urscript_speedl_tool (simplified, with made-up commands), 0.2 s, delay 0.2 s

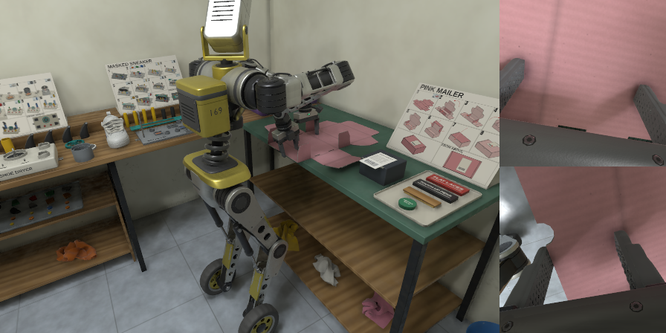R 146 628 1265, 21 97 12, 84 -24 48, 61. L 247 626 1419, 8 99 -15, -87 0 -49, 110. Base. Camera 642, -3 48 87, 100 6 0

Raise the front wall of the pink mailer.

right: speedl(in_tool([0.000, 0.030, -0.059, 0.13, -0.01, 0.01]), a=5)
right: rq_move(118)
left: speedl(in_tool([0.000, 0.000, 0.000, 0.00, 0.00, 0.00]), a=5)
left: rq_move(0)
set_base([0.000, 0.000, 0.00])
